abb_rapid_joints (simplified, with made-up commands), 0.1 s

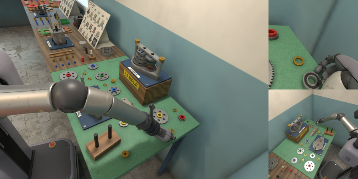R joints 111 20 10 66 89 11 -61, 691 -259 5, 31 33 -89, 70 -71 -2, 29, tips 13 11 91, 13 68 91, 5 36 62, -8 34 55. Torso joints 660. Base. Camera 369 -567 636, 30 68 -67, 94 -32 10
MoveAbsJ [110.6,19.6,10.3,65.6,89.0,11.2,-60.6], v10, fine, tool0;
g_MoveTo 28.7;
Set_thumb [13.0,10.5,90.6];
Set_index [13.1,67.6,91.3];
Set_middle [5.2,36.1,62.2];
Set_ring [-8.4,34.1,55.1];
Set_torso [659.9];
Set_base [0.0,0.0,0.0];

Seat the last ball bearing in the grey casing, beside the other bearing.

g_MoveTo 22.5;
Set_thumb [13.0,15.5,90.6];
Set_index [13.1,62.6,91.3];
Set_middle [5.2,36.2,62.3];
Set_ring [-8.4,34.0,55.2];
